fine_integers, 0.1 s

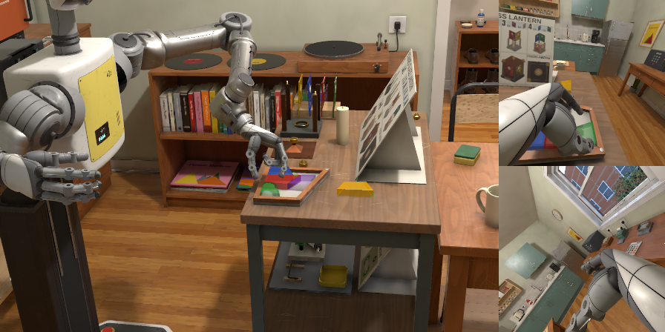R 296 -465 344, 83 55 -10, 55 -84 -3, 104, tips 9 -10 133, 25 112 135, 7 113 135, -11 113 131. L 518 96 70, 13 -64 -76, -98 -20 0, 32, tips 13 -17 134, 16 -84 136, 7 -47 80, -11 -43 71. Base. Camera 820 -1453 827, -20 88 -42, 98 20 -5
29638,-46495,34396,-19935,-5719,-17847,10370,876,-995,13308,2490,11223,13492,653,11267,13535,-1139,11306,13135,51773,9645,7040,20071,-16433,7485,3228,1308,-1700,13390,1604,-8443,13563,706,-4653,8010,-1060,-4321,7112,0,0,0

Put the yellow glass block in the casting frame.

29642,-46554,34376,-19929,-5717,-17854,10370,877,-993,13309,2491,11221,13493,655,11266,13535,-1140,11305,13136,51332,9691,9428,20882,-17310,6330,4226,1208,-900,13390,1604,-9243,13563,707,-4654,8021,-1061,-4313,7111,1,-20,1
